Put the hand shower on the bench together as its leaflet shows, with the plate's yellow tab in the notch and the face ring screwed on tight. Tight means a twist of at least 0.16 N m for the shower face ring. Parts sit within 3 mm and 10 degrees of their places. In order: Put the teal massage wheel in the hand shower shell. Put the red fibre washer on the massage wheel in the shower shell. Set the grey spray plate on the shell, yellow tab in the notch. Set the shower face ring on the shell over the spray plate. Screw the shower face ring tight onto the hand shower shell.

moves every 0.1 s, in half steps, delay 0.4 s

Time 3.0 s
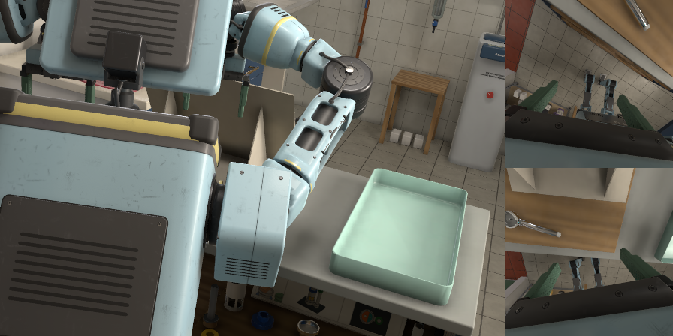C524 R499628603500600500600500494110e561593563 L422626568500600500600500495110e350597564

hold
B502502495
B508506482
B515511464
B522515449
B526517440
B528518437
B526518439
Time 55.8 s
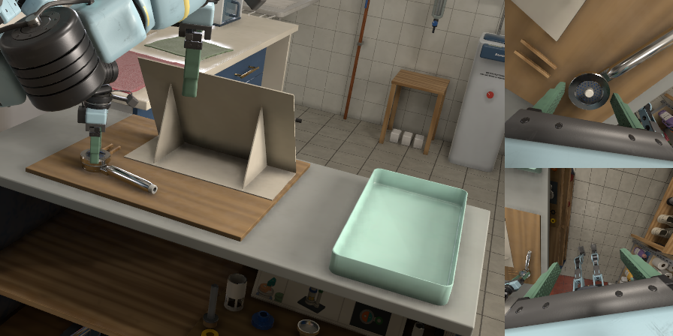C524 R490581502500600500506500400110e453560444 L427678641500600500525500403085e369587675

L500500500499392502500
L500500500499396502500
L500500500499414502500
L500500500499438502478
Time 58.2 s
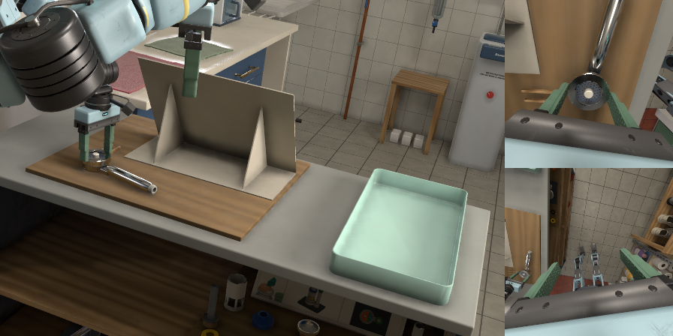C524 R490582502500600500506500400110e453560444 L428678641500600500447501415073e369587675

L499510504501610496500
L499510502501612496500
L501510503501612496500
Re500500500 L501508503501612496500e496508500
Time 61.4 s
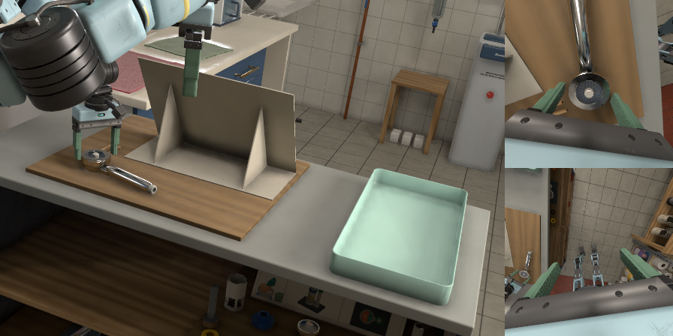C524 R490581502500600500506500400110e453560444 L428679641500600500424500435085e369587675

L500500500497392501500
L500500500499392502500
L498500499499392502500
L498500499499392502500
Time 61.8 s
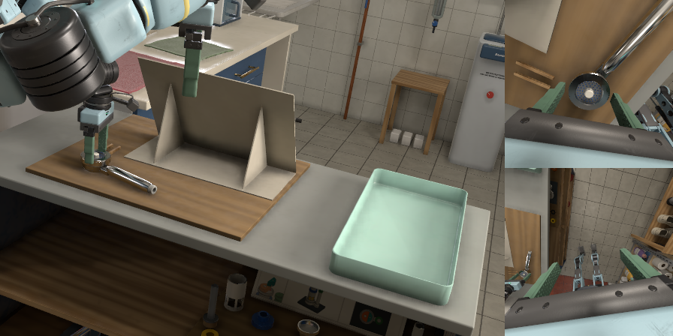C524 R490581502500600500506500400110e453560444 L428679641500600500496500400085e369588675

L500500500499392502500
L500500500499392502500
L500500500499396502500
L500500500499416502500
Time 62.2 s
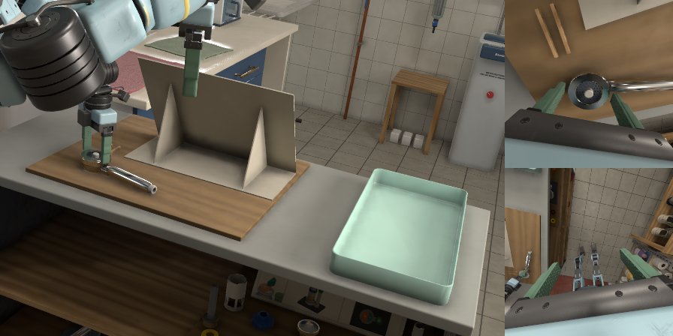C524 R490582502500600500506500400110e453560444 L427679641500600500571500430085e369587675

L500500500499440502478
L500500500500468500500
L500500500500494500500
L500504500500524500500
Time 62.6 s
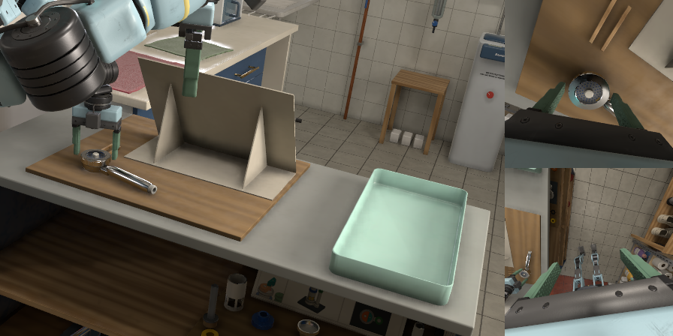C524 R490582502500600500506500400110e453560444 L427678641500600500600500501085e369587675

L500506500501548498500
L500508500501576498500
L500510500501598498500
L500510500499608497500
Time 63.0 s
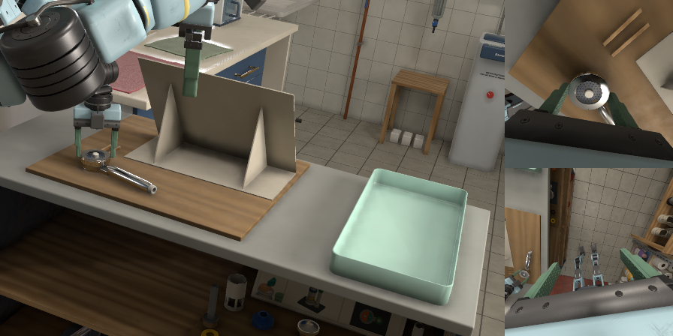C524 R490581502500600500506500400110e453560444 L427678641500600500598500518073e369587675

L500510500499610497500
L500510500499610497500
L500510500499610497500
L500510500499610497500
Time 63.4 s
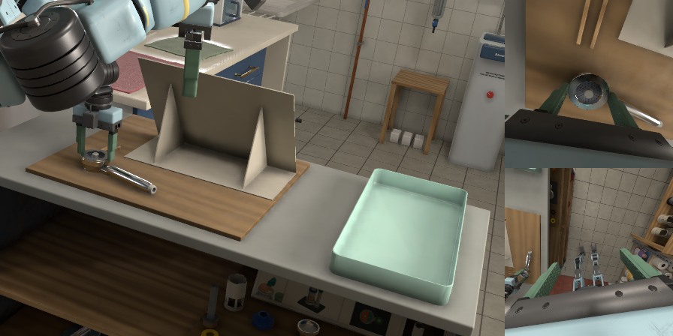C524 R490582502500600500506500400110e453560444 L428679641499600500591501459073e369587675

L500510500499610497500
L500510500499610497500
L499510502499608497500
L499510502498608499500
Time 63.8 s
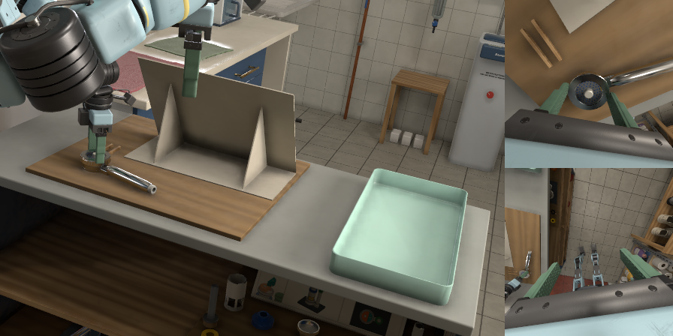C524 R490582502500600500506500400110e453561444 L428679641499600501531501405073e370588675

L499510502500610500500
L499510502501610498500
L499510502501610498500
L499510502501610498500
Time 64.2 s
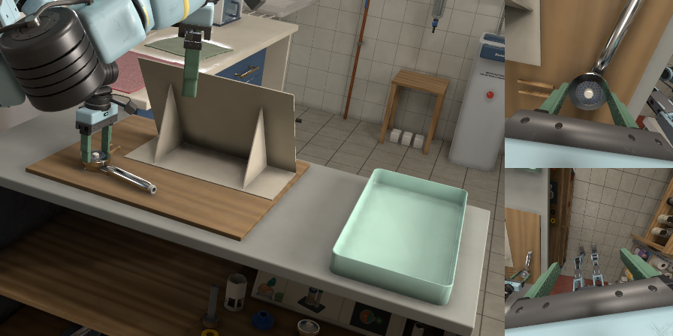C524 R490582502500600500506500400110e453560444 L428679641500600500452500412073e369587675

L499510502501610496500
L499510502501610496500
L501508503501610496500
L501508503500608496500
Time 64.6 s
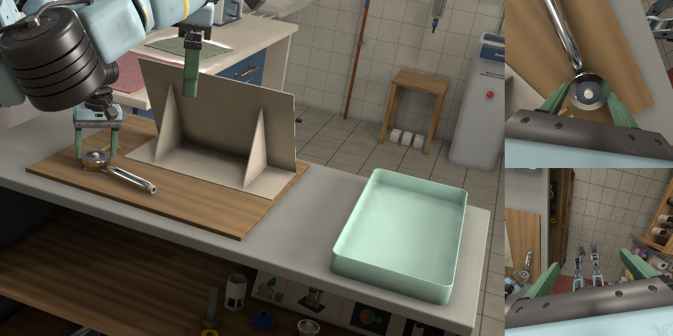C524 R490582502500600500506500400110e453560444 L428679641499600500403499476073e370587675

L501508503500610496500e497504501
Re496496499 L501508503500610496500e496508500
L502508501499610497500
L502508501499616497500
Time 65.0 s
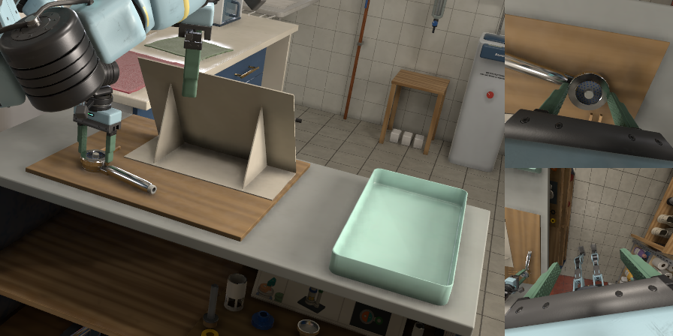C524 R490582502500600500506500400110e453560444 L427679641499600501416499555073e370588675

L502508501499608497500
L500506500499586497500
L500502500498564499500
L502502501498536499500
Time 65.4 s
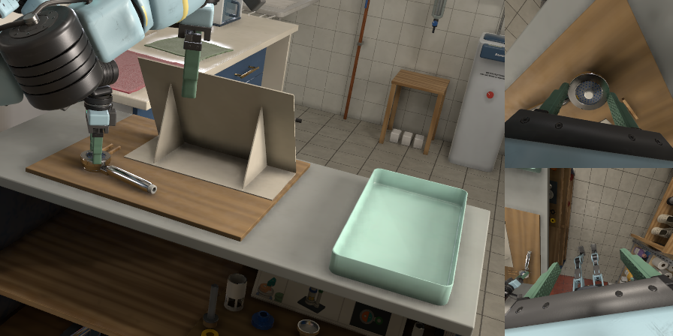C524 R490582502499600500505500400110e453560444 L427679641499600501483499599073e369588675

hold
hold
L500500500500478500512
L500500500500450500500
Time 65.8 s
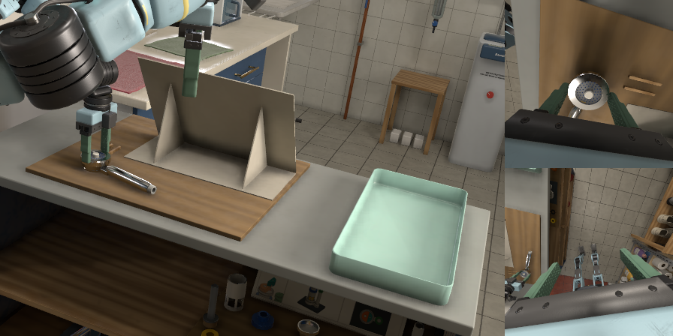C524 R490582502500600500505500400110e453560444 L427679641500600500539500592073e369588675

L500500500499422502500
L500500500499400502500
L500500500499392502500
L500500500499390502500
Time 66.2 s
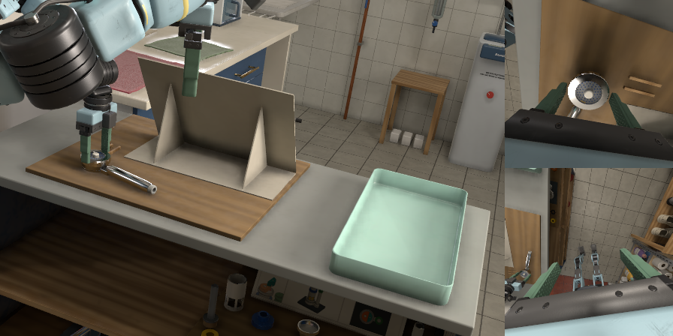C524 R490581502500600500505500400110e453560444 L427679641500600500530500595085e369588675

L500500500499390502500
L500500500499390502500
L500500500499390502500
L500500500499390502500
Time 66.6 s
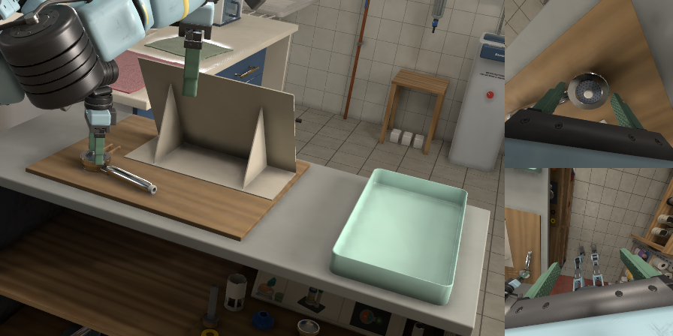C524 R490581502500600500505500400110e453560444 L427679641500600500457500590085e369588675

L500500500499390502500
L500500500499388502500
L500500500499390502500
L500500500499390502500
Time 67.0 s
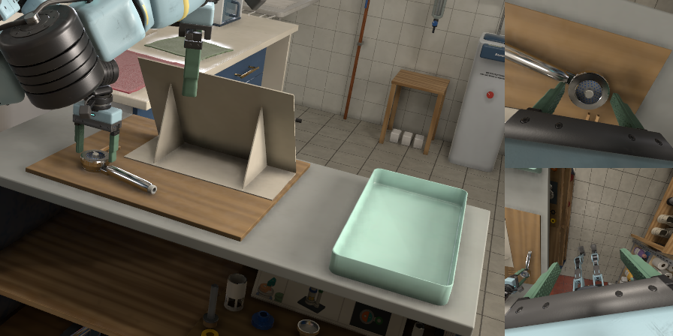C524 R490581502500600500506500400110e453560444 L428679641500600500404500528085e369588675

L500500500499390502500
L500502500499390502500
L500502500499390502500
L500500500499390502500
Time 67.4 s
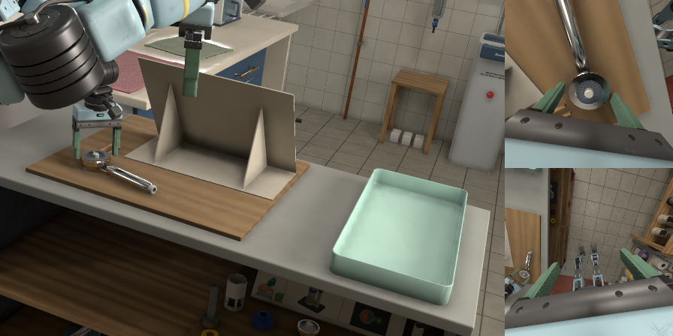C524 R490581502500600500506500400110e453560444 L428679641500600500416500446085e369588675

L500500500499390502500
L498500499499390502500
L500500500499388502500
L500500500499388502500
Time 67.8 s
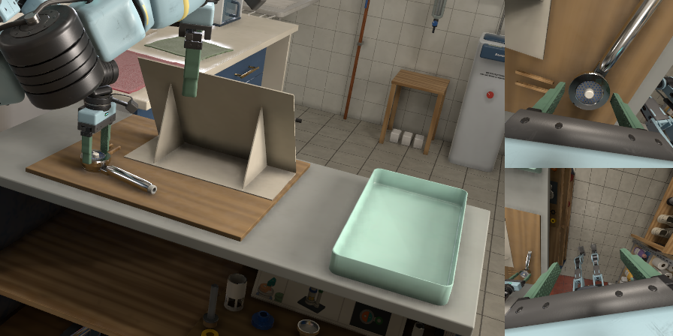C524 R490582502500600500506500400110e453560444 L428679641500600500474500404085e369588675

L500500500499390502500
L500500500499394502500
L500500500499412502500
L500500500500438500478
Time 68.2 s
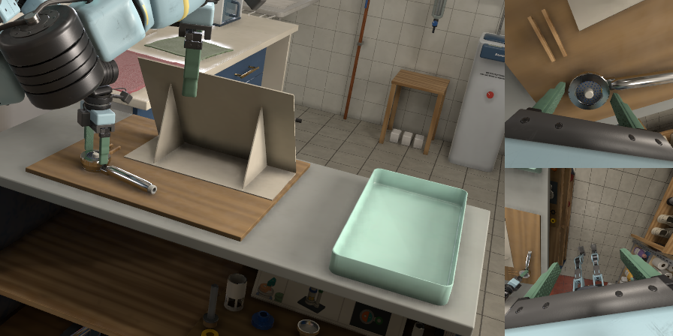C524 R490581502500600500506500400110e453560444 L428679641500600500564500423085e369587675

L500500500500468500500
L500500500500496500500
L500504500500524500500
L500506500500548500500
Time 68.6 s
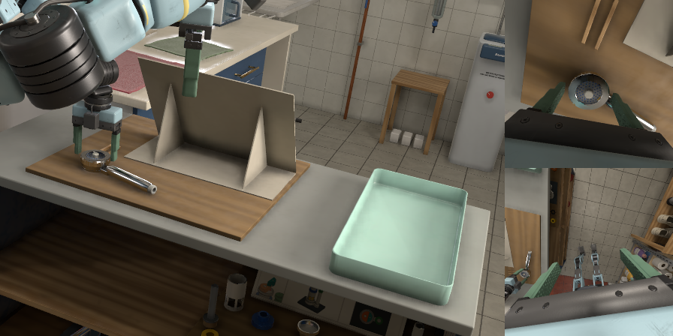C524 R490582502500600500506500400110e453560444 L428679641500600500599500484084e369588675

L500508500499576497500
L500510500499598497500
L500510500499608497500
L500510500499610497500
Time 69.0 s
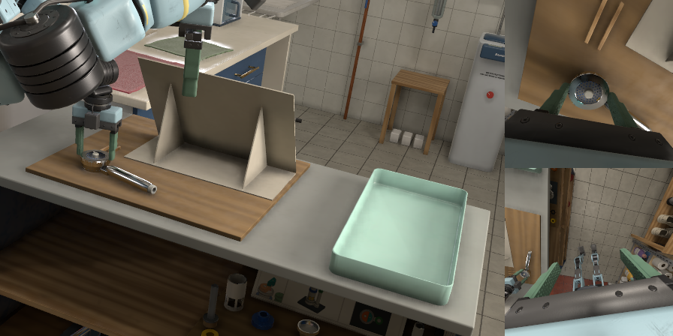C524 R490581502500600500506500400110e453560444 L428679641500600500598500480072e369588675

L498510499499610497500
L498510499499610497500
L498510499499612497500
L498510499498610499500
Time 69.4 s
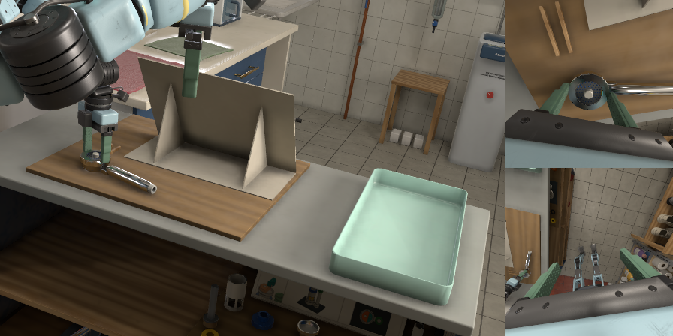C524 R490582502500600500505500400110e453560444 L428679641499600500560501420072e369588675

L497510501498610499500
L497510501498610499500
L497510501500610500500
L499510502500610500500
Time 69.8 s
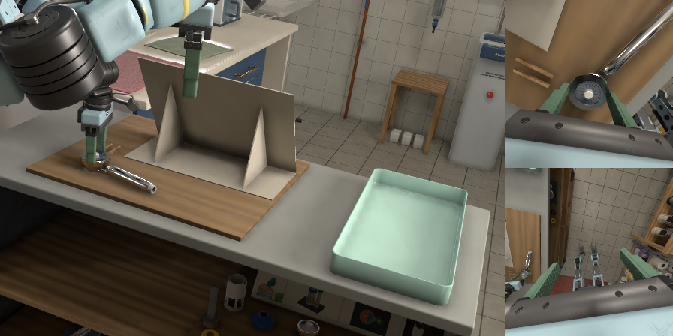C524 R490582502500600500505500400110e453560444 L428679641500600501481501402072e369588675

L499510502500610500500
L499510502501610498500
L499510502501610498500
L499510502501606498500
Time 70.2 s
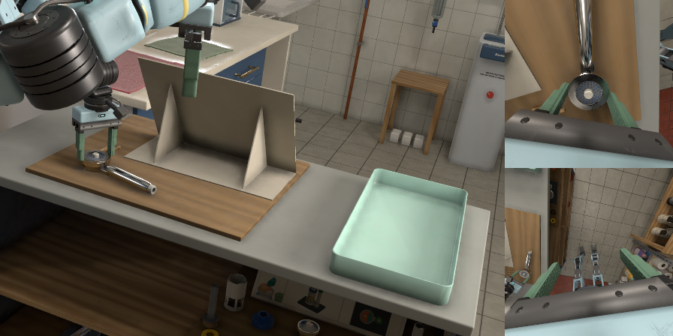C524 R490582502500600500506500400110e453560444 L428679641500600500415500447072e369588675

L501514503501586498500
L501518503501566498500
L501518503499548497500
L501518503499538497500
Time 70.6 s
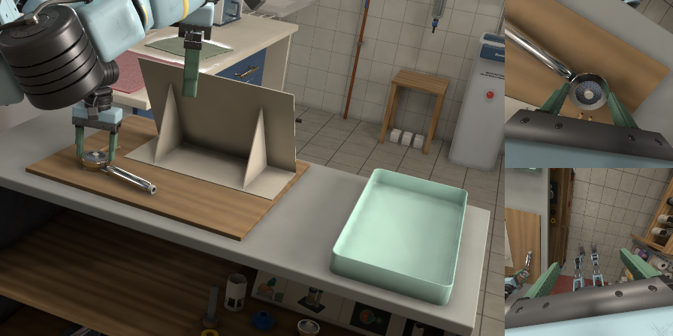C524 R490582502500600500506500400110e453560444 L428679641499600500404499526072e370588675

L501518503499534497500
L501518503499532497500
L501518503499532497500
L502518501499532497500
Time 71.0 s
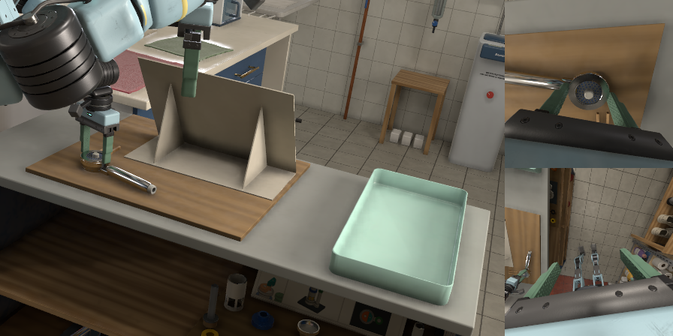C524 R490581501500600500506500400110e453560444 L427679641499600501423499563072e370588675

L502518501499526497500
L502518501498518499500
L501502503500498500500
L501502503500492500500
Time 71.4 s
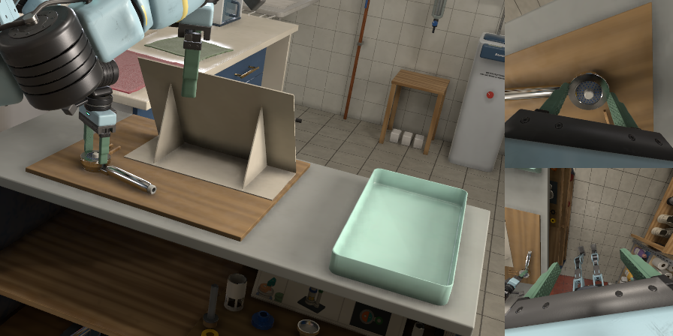C524 R490582501500600500506500400110e453560444 L427679641499600501442499581072e370588675

hold
hold
R500502500
L502502501500500500519
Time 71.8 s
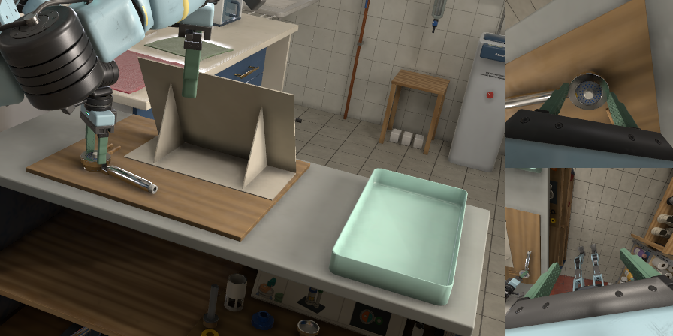C524 R490582502500600500505500400110e453560444 L428679641499600502447498585072e370588675

hold
hold
hold
L498496499
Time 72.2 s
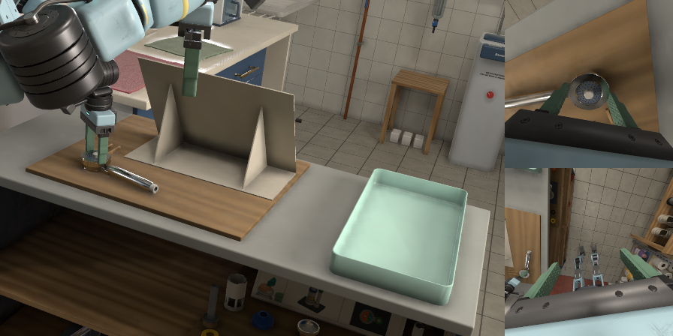C524 R490581502500600500506500400110e453560444 L428679641499600501447498584072e370588675

L498482499
L500462500498500499500
L500438500
L500420500498500499500
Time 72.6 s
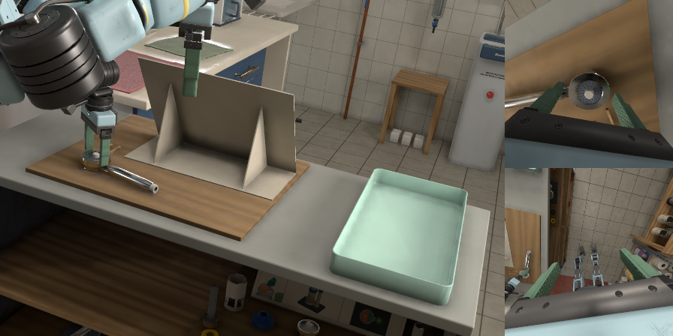C524 R490582502500600500506500400110e453560444 L428679641499600502446498584091e370588675

L500414500
L500418500
L500430500
L501444503
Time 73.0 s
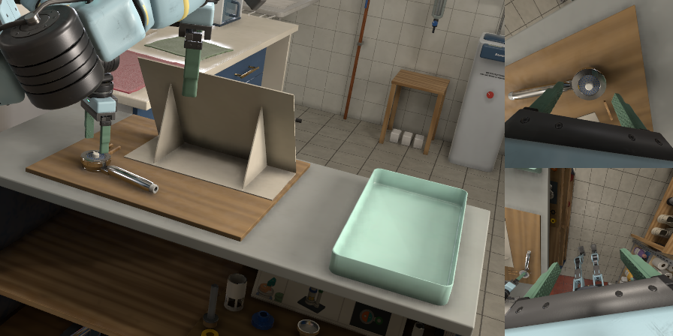C524 R490582502500600500505500400110e453560444 L428671641500600501446499584091e368583675

L500462500
L500476500
L500488500
hold
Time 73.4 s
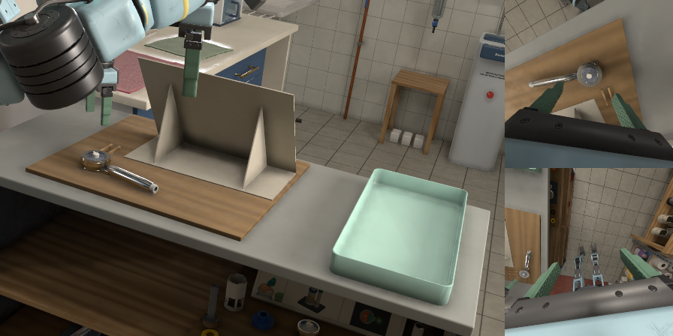C524 R490582502500600500505500400110e453560444 L428651641500600500446500584091e363573673

hold
hold
hold
hold
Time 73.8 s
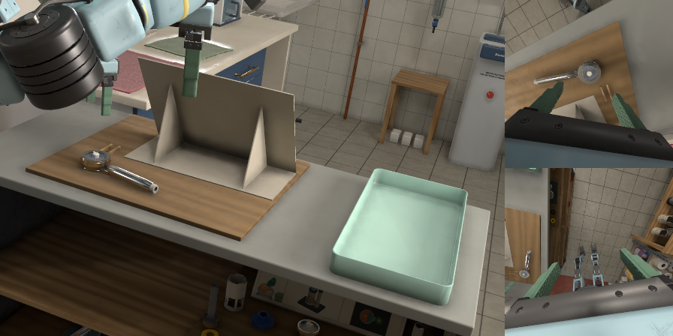C524 R490582502500600500506500400110e453560444 L428647641500600500446500584091e361571673

hold
hold
hold
hold
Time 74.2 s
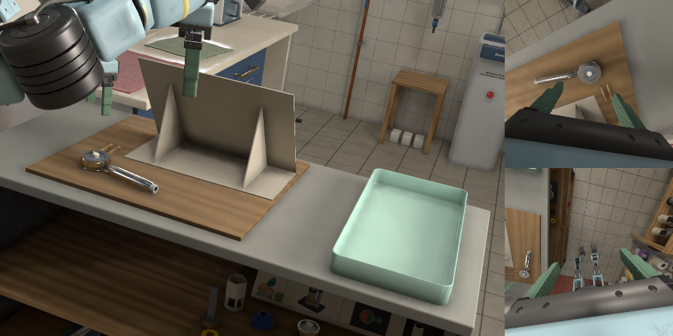C524 R490582502500600500506500400110e453560444 L428647641500600500446500584091e361571673

hold
hold
hold
hold
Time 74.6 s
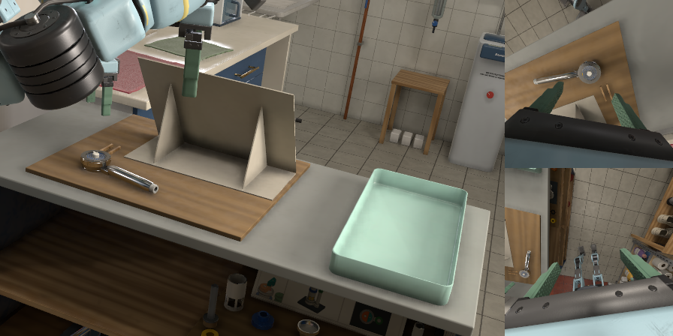C524 R490582502500600500506500400110e453560444 L428647641500600500446500584091e361571673

done
